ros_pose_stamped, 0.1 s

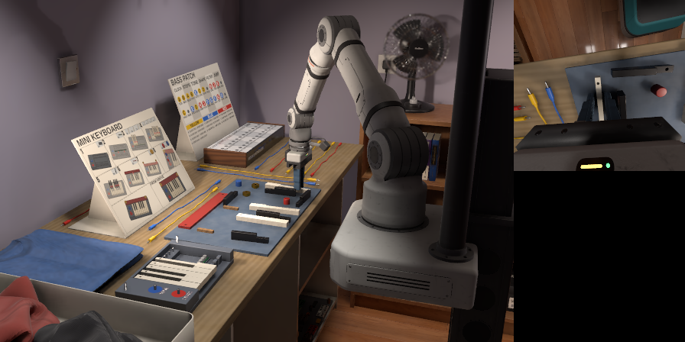R 406 -463 33, 0 -1 -100, 10 100 -1, 19. Base. Camera -66 1389 718, 30 -90 -32, -95 -32 0
pose: {position: {x: 0.4060, y: -0.4635, z: 0.0330}, orientation: {x: 0.049, y: 0.999, z: -0.003, w: 0.001}}
gripper: {position: 0.0186}
base: {forward: 0.0000, left: 0.0000, turn_left: 0.000}

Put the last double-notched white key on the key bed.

pose: {position: {x: 0.4061, y: -0.4635, z: 0.0228}, orientation: {x: 0.049, y: 0.999, z: -0.003, w: 0.002}}
base: {forward: 0.0003, left: 0.0000, turn_left: 0.000}
